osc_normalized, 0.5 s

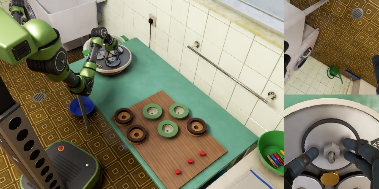R 617 -98 934, -2 1 -100, -89 45 2, 38, tips 0 -29 145, 12 25 146, -12 26 146. L 532 686 953, 33 34 -88, -94 6 -33, 126, tips 0 75 145, 12 -74 147, -12 -74 147. Base. Camera -372 -949 1981, 58 36 -73, 53 -85 0

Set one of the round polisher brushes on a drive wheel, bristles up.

[-0.011, -0.012, 0.180, 0.000, 0.000, 0.000, 0.08, 0.000, -0.081, 0.000, 0.000, 0.079, -0.001, 0.000, 0.080, 0.000, 0.000, 0.000, 0.000, 0.000, 0.000, 0.000, -1.00, 0.000, 0.000, 0.000, 0.000, 0.000, 0.000, 0.000, 0.000, 0.000, 0.000, 0.000, 0.000]
